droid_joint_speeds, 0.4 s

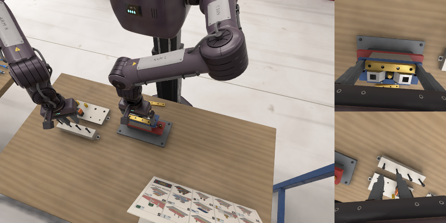R joints 107 35 -127 96 -62 11 -62, 502 -202 172, 0 0 -100, 51 -86 0, 26. L joints 96 18 -115 106 -66 -2 -3, 396 40 141, 0 0 -100, 0 -100 0, 110. Torso joints 872. Base. Camera 709 287 857, -46 -18 -87, -31 95 -3

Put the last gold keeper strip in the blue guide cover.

[0.00, 0.00, 0.00, 0.00, 0.00, 0.00, 0.00, 0.77, 0.02, 0.05, 0.10, 0.35, -0.11, -0.08, 0.39, 0.00, -0.001, 0.000, 0.000, 0.000]
